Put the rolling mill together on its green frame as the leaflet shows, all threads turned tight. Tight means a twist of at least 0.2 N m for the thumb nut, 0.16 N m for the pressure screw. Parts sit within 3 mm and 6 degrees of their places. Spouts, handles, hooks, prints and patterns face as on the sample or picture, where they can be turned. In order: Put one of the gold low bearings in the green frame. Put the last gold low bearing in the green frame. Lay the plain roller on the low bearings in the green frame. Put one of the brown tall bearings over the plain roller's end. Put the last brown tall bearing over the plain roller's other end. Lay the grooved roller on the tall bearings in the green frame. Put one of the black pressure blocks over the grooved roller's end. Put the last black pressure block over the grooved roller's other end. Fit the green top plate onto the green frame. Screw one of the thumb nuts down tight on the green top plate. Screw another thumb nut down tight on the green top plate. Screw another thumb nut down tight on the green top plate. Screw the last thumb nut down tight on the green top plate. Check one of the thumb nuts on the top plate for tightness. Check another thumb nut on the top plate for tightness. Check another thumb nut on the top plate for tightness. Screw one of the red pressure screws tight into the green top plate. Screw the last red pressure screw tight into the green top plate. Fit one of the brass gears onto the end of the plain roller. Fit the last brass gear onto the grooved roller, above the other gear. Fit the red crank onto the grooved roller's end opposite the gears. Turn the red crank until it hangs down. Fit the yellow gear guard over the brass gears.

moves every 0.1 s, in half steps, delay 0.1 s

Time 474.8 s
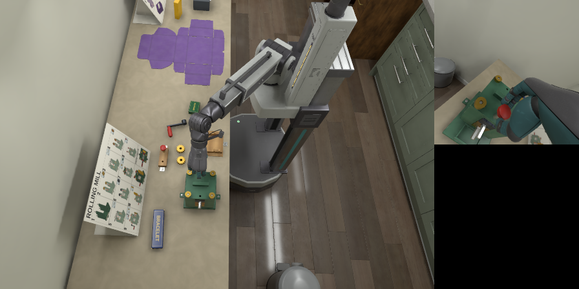C562 R501789377499600502506502400026t515527622i524568623m506568623r491532578l482532570e514742423

R496498501497478499500t500504499i499499500m500499500r500499499l501500500
R497500503499560496500t501509497i499497499m500496499r500499496l501499497
R499500504501602497500t501514496i499495499m500494498l502499496
R499498503499612498500i499493499r500499496l502499496
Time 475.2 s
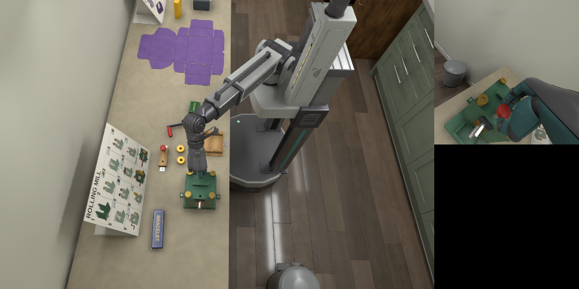C562 R500790377500600502505502400024t515528621i524568623m506567623r491531577l482532569e509743423

R498498501500614500500i499492499m500493498r500499496l502499496
R498500501500614500500t503512497r500499496l501499496
R498500501501614502500r500499496l501499496
R498500501501614502500r500499496l501499496
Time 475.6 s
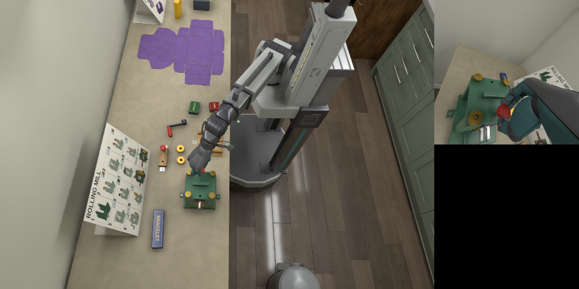C562 R500790378502600501430502428023t514529621i524567623m506566622r492530573l483530563e527743422

R498500501501614502500r500499496
R496500501500614500500r500499496l500500498
R496500501502614499500r500499496
R496500501502616499500t502510498i499495499m500496499
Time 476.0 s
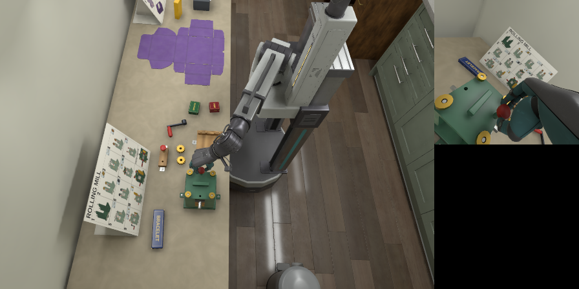C562 R501789378502600498400502503023t514528622i524566623m506566622r492529569l484530559e538742407

R496500501504616499500t501504499i500499500m500499500r500501500
R496500501504600499500t500500499i500501500m500501500r500501502
R496500501503522501500t500500499
R496500501502438499500t501500500i500502500m500501500r500500501
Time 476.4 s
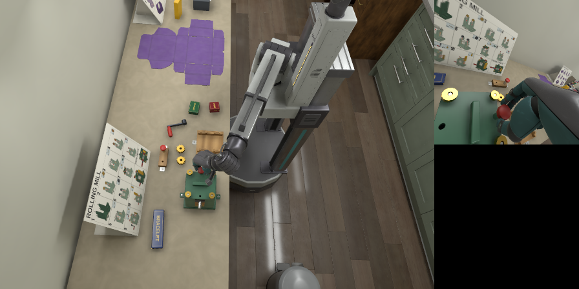C562 R500789377501600498426502568026t514526622i524567623m506567623r492529569l483530559e533742386

R499500504502396499500t501500500m500501500
R499500503500388500500t500498500i500504500m500503500
R498498501498388501500t500497500i500504500m500504500
R498498501498386501500t500498500
